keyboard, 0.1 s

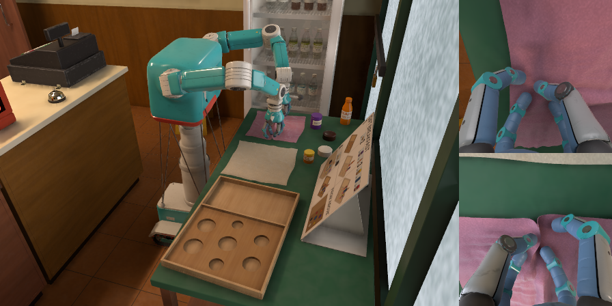R 178 828 1396, 0 100 0, -45 0 89, 11, tips 0 -6 123, 34 0 123, 0 18 123, -24 0 123. L 234 828 1577, 1 100 1, 47 1 -88, 9, tips 0 6 123, 24 0 123, 0 -16 124, -33 0 123. Base. Camera 841, -2 55 83, 100 3 0

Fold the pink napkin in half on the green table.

R> x5 thumb 0 1 0 L> x5 thumb 0 -2 0
